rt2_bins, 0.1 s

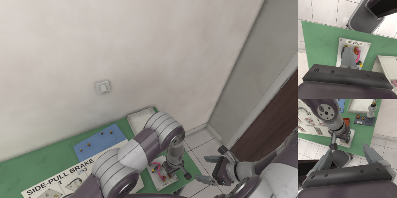R 265 -234 254, 36 55 -75, 79 -61 -7, 94. L 301 -123 83, -8 -3 -100, -44 90 1, 0. Base. Camera 23 -2 908, 72 1 -70, 1 -100 0

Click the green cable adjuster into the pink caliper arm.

0 128 128 128 128 128 128 0 128 128 127 128 128 128 255 128 128 128
